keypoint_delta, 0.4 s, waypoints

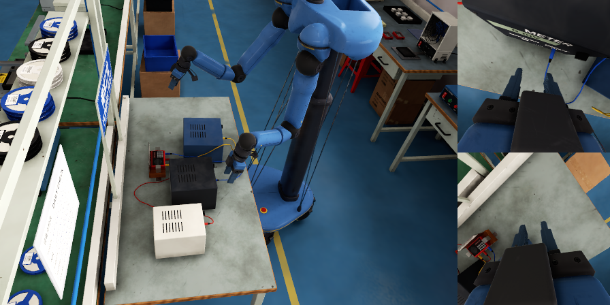R -196 1083 1628, -37 92 13, 35 0 94, 30. L 114 1242 1148, -26 96 -5, -27 -2 96, 47. Base. Camera 1352, 6 69 72, 100 -9 0

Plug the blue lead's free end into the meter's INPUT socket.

R500500500 L517487452486507524573506462 B500500500
